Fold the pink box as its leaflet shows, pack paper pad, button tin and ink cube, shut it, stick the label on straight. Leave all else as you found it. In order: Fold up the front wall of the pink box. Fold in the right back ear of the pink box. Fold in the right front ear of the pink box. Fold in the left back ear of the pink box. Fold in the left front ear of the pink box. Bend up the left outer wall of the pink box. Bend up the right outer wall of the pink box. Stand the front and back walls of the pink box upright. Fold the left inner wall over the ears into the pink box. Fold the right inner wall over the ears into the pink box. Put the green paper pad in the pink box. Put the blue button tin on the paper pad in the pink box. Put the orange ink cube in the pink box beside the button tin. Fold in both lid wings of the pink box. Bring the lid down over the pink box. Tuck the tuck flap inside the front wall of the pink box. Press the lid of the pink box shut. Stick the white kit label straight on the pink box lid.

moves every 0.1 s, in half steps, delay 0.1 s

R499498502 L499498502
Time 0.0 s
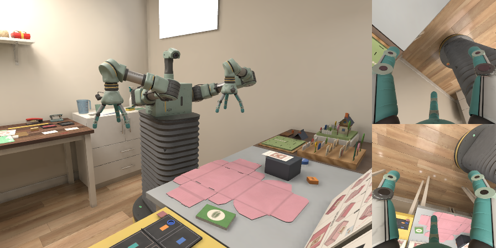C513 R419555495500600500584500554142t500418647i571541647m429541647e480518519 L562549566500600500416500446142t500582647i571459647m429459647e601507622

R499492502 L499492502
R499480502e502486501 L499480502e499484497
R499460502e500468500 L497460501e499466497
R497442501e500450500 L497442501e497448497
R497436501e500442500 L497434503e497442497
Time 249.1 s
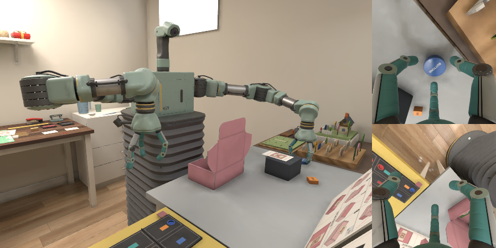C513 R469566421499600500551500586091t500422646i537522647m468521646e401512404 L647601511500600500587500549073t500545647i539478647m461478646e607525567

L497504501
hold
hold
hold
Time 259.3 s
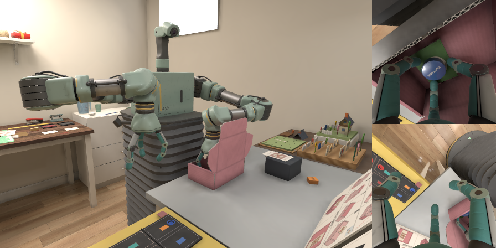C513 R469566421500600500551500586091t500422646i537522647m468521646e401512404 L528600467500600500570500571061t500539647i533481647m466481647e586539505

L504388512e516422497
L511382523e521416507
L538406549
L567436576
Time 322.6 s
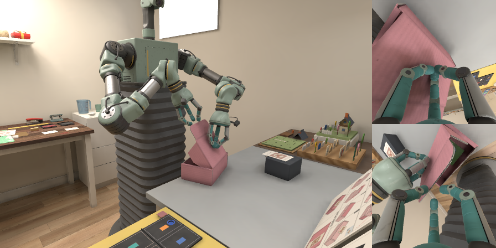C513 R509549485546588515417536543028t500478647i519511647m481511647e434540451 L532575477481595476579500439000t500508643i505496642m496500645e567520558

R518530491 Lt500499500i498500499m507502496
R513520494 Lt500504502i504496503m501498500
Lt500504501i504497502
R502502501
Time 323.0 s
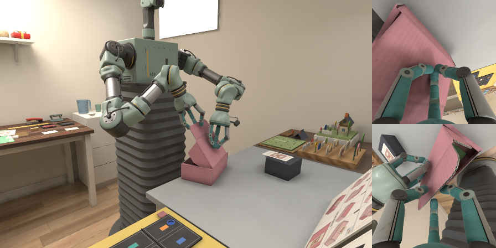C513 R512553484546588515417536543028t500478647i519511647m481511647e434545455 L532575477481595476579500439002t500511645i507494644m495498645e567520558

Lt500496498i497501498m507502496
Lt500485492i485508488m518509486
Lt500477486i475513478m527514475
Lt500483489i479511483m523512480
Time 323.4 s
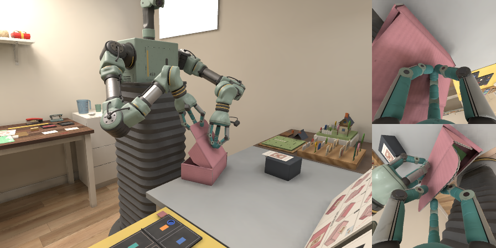C513 R512554484546588515417536543028t500478647i519511647m481511647e434545455 L532575477481595476579500439000t500508643i507495642m497498644e567520558

Lt500491494i487506491m516508488
Lt500498499i495502498m508504495
Lt500504501i503498502m500499500
Lt500505502i504497503m499498501
Rt500504500i497498500m503498500
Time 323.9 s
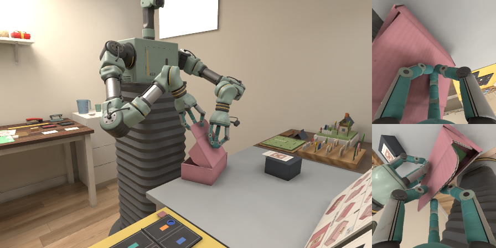C513 R512554484546588515417536543028t500478647i519511647m481511647e434545455 L532575477481595476579500439001t500511644i508494643m496498644e567520558

Rt500505500i496497500m505497500 Lt500498499i498501499m504501498
Rt500505500 Lt500487493i486508490m515508488
Rt500505500i496497500m505497500 Lt500478487i476513480m525513477
Rt500505500i496498500m505497500 Lt500481489i478512481m523512479
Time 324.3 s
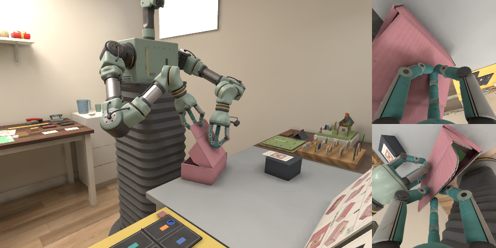C513 R512554484546588515417536543017t500484647i515508647m486508647e434545455 L532575477481595476579500439000t500508642i507496642m497498643e567520558

Rt500506500i495498500m505497500 Lt500489494i486507490m515508488
Rt500500499i495498500m505497500 Lt500497498i494503497m508504495
Ri495497500m505497500 Lt500503501i502499502m500499500
Ri495497500m506497500 Lt500506502i504497503m497498502
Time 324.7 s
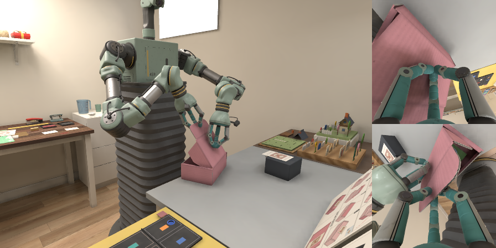C513 R512554484546588515417536543008t500486647i510506647m491506647e434545455 L532575477481595476579500439000t500508643i508496642m497497644e567520558

Ri495497500m505497499
Ri499499499m502498498 Lt500499499i498501499m503501498
Rt500507498i492495495m509494494 Lt500487494i485508490m516509488
Rt500513494i484492489m517491488 Lt500478487i474515479m526515477
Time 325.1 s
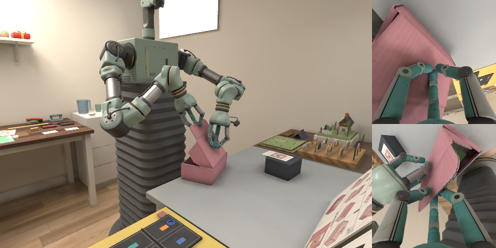C513 R512554484546588515417536543004t500485646i507503647m494503647e434545455 L532575477481595476579500439002t500511643i509495643m496496644e567520558

Rt500516492i480489486m521488485 Lt500482490i477513482m523513480
Lt500490494i485507490m516510488
Lt500497498i493503496m508506494
Lt500503501i501499501m500501500
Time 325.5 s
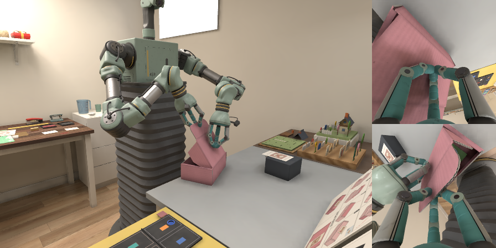C513 R512554484546588515417536543000t500488645i506501646m495502646e434545455 L532575477481595476579500439000t500508643i507498642m496497643e567520558

Lt500505502i504497503m497499502
hold
Lt500499499i498500499m502502498
Lt500488493i484508489m516509488
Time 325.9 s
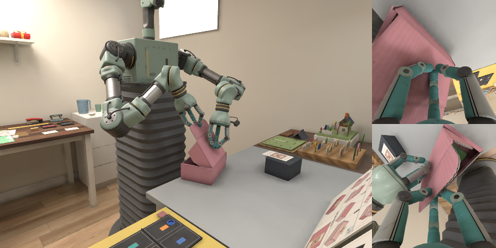C513 R512554484546588515417536543000t500488645i506501646m495502646e434545455 L532575477481595476579500439004t500512644i511495644m494497645e567520558

Lt500479487i474515479m526515477
Lt500482489i477512482m523513480
Lt500489494i485507490m516509488
Lt500496497i493503496m509505494
Lt500502501i501499501m501501500
Lt500505502i504497503m497499502
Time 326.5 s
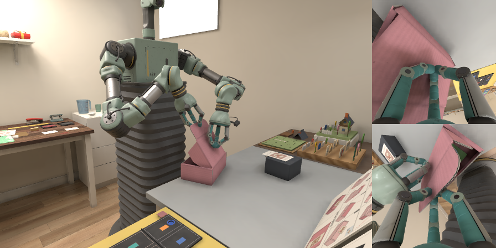C513 R512554484546588515417536543000t500488645i506501646m495502646e434545455 L532575477481595476579500439000t500509643i507498642m496498643e567520558

hold
Lt500502501m499499501
Lt500491496i489506493m511506492
Lt500481489i477513482m523513481
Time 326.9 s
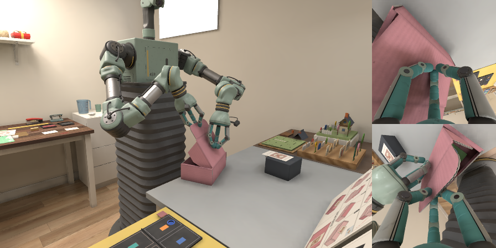C513 R512554484546588515417536543000t500488645i506501646m495502646e434545455 L532575477481595476579500439005t500513645i511496645m494497645e567520558

Lt500478486i473515477m526515476
Lt500486491i481509486m519511484
Lt500493496i489505493m512506492
Lt500499499i497500499m504502498
Lt500504502i503497503m498499502
Li503497502m498499501
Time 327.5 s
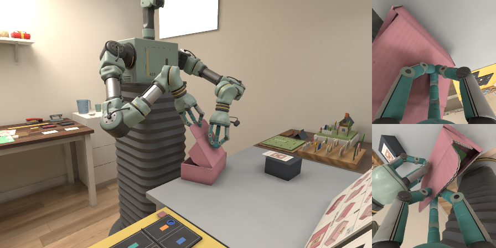C513 R512554484546588515417536543000t500488645i506501646m495502646e434545455 L532575477481595476579500439000t500509643i508499642m496498643e567520558

Li502498501
Lt500493496i491504494m509505494
Lt500483490i479511485m520512484
Lt500478486i473515478m526515477
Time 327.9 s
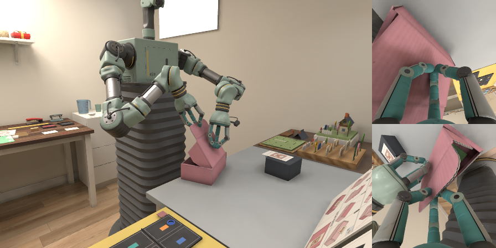C513 R512554484546588515417536543000t500488645i506501646m495502646e434545455 L532575477481595476579500439000t500510643i508498643m496498643e567520558

Lt500485491i480510485m521512483
Lt500491495i488506492m513508490
Lt500498499i496501498m506504497
Lt500504501i503497502m498499501
Lt500504501i503497502m498499501
hold
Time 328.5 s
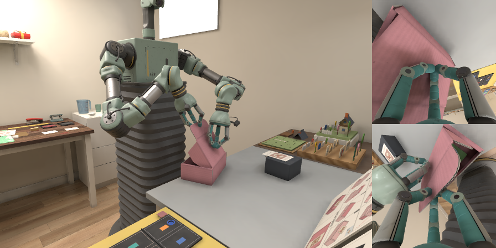C513 R512554484546588515417536543000t500488645i506501646m495502646e434545455 L532575477481595476579500439001t500512644i509498643m495498644e567520558

Lt500493497i492504495m509505494
Lt500483491i479511485m520512484
Lt500478486i473515477m526515476
Lt500484491i480510485m521511483
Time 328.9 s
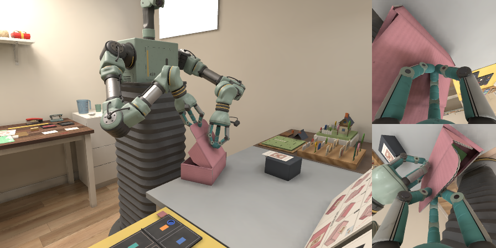C513 R512554484546588515417536543000t500488645i506501646m495502646e434545455 L532575477481595476579500439000t500510643i507499642m496499643e567520558

Lt500491495i488506492m514507490
Lt500498499i495502498m506503497
Lt500504501i503497502m498499501
Lt500504501m498499501
Li502498501
Lt500492496i491505494m509506493
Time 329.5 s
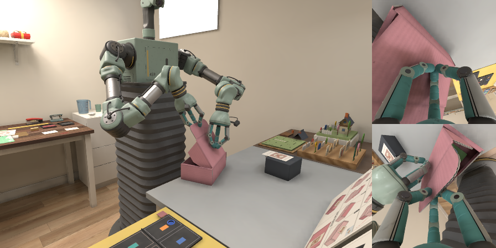C513 R512554484546588515417536543000t500488645i506501646m495502646e434545455 L532575477481595476579500439003t500512644i509498644m494498644e567520558

Lt500482490i479511484m521512483
Lt500478487i474514478m525514477
Lt500484491i481510485m520511484
Lt500491495i488506492m513507491
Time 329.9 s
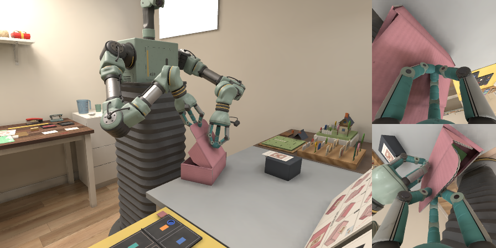C513 R512554484546588515417536543000t500488645i506501646m495502646e434545455 L532575477481595476579500439000t500508643i507500642m496499642e567520558

Lt500498499i496502498m506503497
Lt500504501i504497502m498498502
Lt500504501i504498502
hold
Lt500494497i491504495m509505494
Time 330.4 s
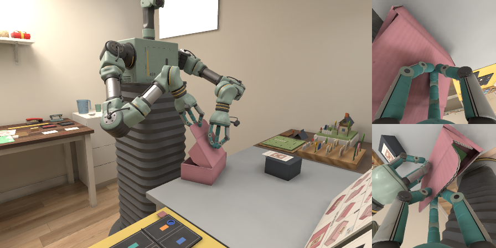C513 R512554484546588515417536543000t500488645i506501646m495502646e434545455 L532575477481595476579500439003t500512644i510498644m495497644e567520558

Lt500483491i479511485m520512484
Lt500478486i473514477m526515476
Lt500484490i479510483m521512482
Lt500491495i487506491m513508490
Rt500520488i474487479m527485477 L505490498t500498499i494502497m506504496
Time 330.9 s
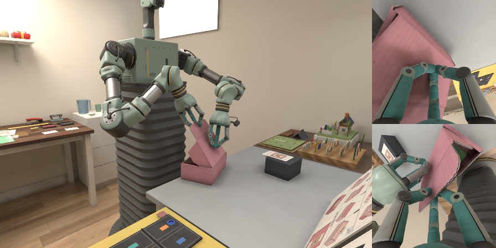C513 R512554484546588515417536543000t500488645i506501646m495502646e434545455 L532575477481595476579500439000t500508642i507500642m497498643e567520558

Rt500523486i471485475m530483473 L520476490500502500500t500504502i502497502m497499502
Rt500523485i471485474m530483472 L539468478500504500500t500504502i503497502
L554472461500508500500
R500498500 L560484449500512500500t500493496i491504494m509506493
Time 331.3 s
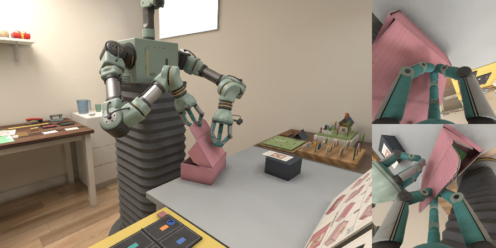C513 R512554484546588515417536543000t500489645i505501645m496502646e434545455 L537571474481595476578500438004t500513645i510498644m494497645e567517556

R503498499499504497500t500522486e504510512 L564496438500514500500t500482490i479511484m520512483
R507500498499510497500 L563508435500516500500t500478486i474514478m525515476
R510502497498514495500 L559520434500516500500t500485491i481510486m519511484
R515502494498518495500 L549534439498514499500t500492495i489505493m512507491
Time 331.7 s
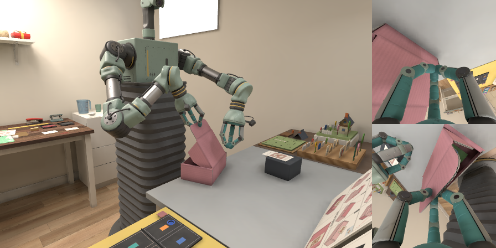C513 R513554483547587514419537545000t500489645i505501645m496502646e434546456 L546572465479595478574501432000t500508643i507500641m497499642e565516550

R519504494498520495500 L535550449t500499499i497501499m504502498
R522504493498524495500 L521564459498506499500t500504501i504497502m497498502
R523504495496524494500 L511574468i504497502
R523504495496526494500 L504566476t500502501
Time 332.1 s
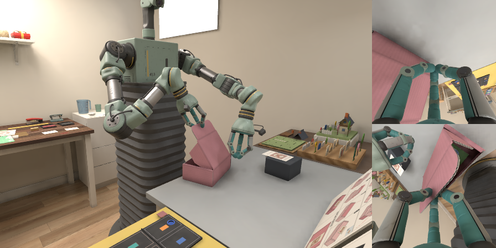C513 R516554482551586507425540553000t500489645i505501645m496502646e435548459 L552580457477595479570501428002t500512644i510499643m495498644e558517541

R523506495496526494500e519520532 L501546485t500492497i490505495m510506494
R523506495496524494500e518520534 Lt500482490i478511484m521512483
R522506497496522494500e519518532 Lt500478486i473514478m526515476
R520504496495520496500e518514527 Lt500485491i480510486m519512484
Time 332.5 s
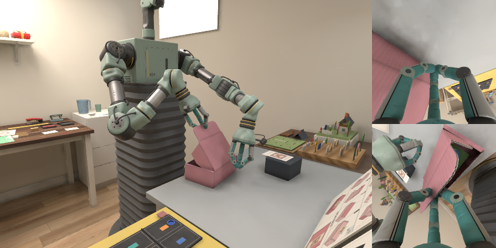C513 R520555481554584499434543561000t500489645i505501645m496503646e438550463 L552587454477595479570501428000t500509643i507500642m497498643e552519535

R518504498497518497500 Lt500492495i488505492m512508491
R514502496498514499500 Lt500499499i496501498m504504497
R509502499 Lt500504502i503497503m497499502
Li503497502
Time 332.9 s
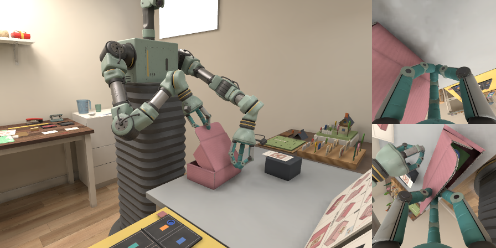C513 R522556480554584492440545566000t500489645i505501645m496503646e441552466 L552587454477595479570500428000t500511644i509500643m496498643e552520535

Lt500502501m498500501
L499496504t500492496i490505494m510506494
Lt500482490i478511484m521512483
Lt500478486i473514478m526515476
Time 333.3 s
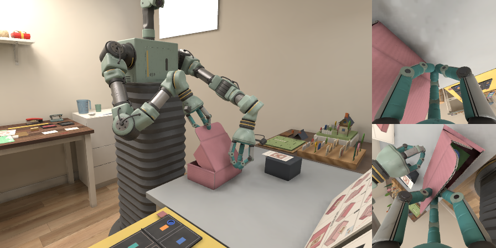C513 R523556480554583492441545566000t500489645i505501645m496503646e441552467 L552587454477595479570500428000t500510644i508499643m496499643e552520535

Lt500485491i481509486m519511484
Lt500492495i489505493m512507491
Lt500499499i497501499m504502498
Lt500504501i503497502m498499501
Lm498499501
Li502498501
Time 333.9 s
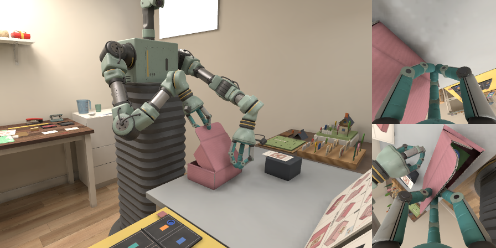C513 R523556480554583492441545567000t500489645i505501645m496503646e441552467 L552587454477595479570500428002t500512644i509499644m495498644e552520535

Lt500498500i497501499m503502499
Lt500487494i484508490m515509489
Lt500479488i474513480m525514479
Lt500480487i475513480m525514478
Lt500487492i483508487m518510486
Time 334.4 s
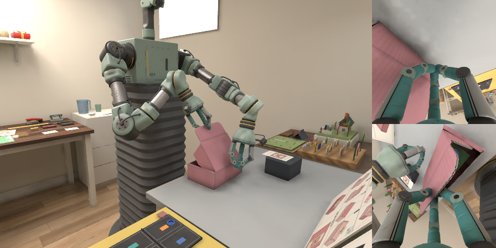C513 R523556480554583492441545567000t500489645i505501645m496503646e441552467 L552587454477595479570500428000t500509644i507500643m496499643e552520535

Lt500494496i491504494m510506493
Lt500501500i499500500m502502499
Lt500504501i502498501m498500501
Li502498501
hold
